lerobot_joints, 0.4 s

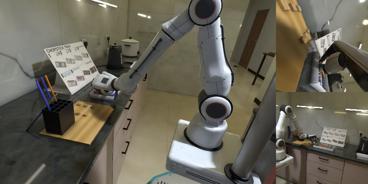R joints -5 14 133 -151 50 101, 658 -84 892, 38 -62 -69, 92 18 34, 0, tips 22 54 177, 23 78 179, 9 64 89, -15 61 79, -31 59 73. Torso joints 440. Base. Camera 162 647 1309, 31 -85 -42, -92 -37 9
{"j1.pos": -5.1, "j2.pos": 13.7, "j3.pos": 133.5, "j4.pos": -150.8, "j5.pos": 50.0, "j6.pos": 101.1, "grip.pos": 0, "thumb_x.pos": 21.6, "thumb_y.pos": 53.8, "thumb_z.pos": 176.5, "index_x.pos": 23.1, "index_y.pos": 77.8, "index_z.pos": 178.6, "middle_x.pos": 8.9, "middle_y.pos": 64.0, "middle_z.pos": 89.0, "ring_x.pos": -14.8, "ring_y.pos": 61.0, "ring_z.pos": 79.4, "little_x.pos": -31.4, "little_y.pos": 59.0, "little_z.pos": 72.7, "t1.pos": 440.0, "forward.pos": 0.0, "left.pos": 0.0, "turn_left.pos": 0.0}

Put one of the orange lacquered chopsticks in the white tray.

{"j1.pos": -5.1, "j2.pos": 13.7, "j3.pos": 133.5, "j4.pos": -150.8, "j5.pos": 50.0, "j6.pos": 101.1, "grip.pos": 1, "thumb_x.pos": 22.5, "thumb_y.pos": 49.6, "thumb_z.pos": 176.6, "index_x.pos": 23.3, "index_y.pos": 81.7, "index_z.pos": 178.5, "middle_x.pos": 8.9, "middle_y.pos": 64.0, "middle_z.pos": 88.8, "ring_x.pos": -14.3, "ring_y.pos": 61.6, "ring_z.pos": 79.7, "little_x.pos": -30.8, "little_y.pos": 59.2, "little_z.pos": 73.2, "t1.pos": 440.1, "forward.pos": 0.1, "left.pos": 0.0, "turn_left.pos": 0.0}
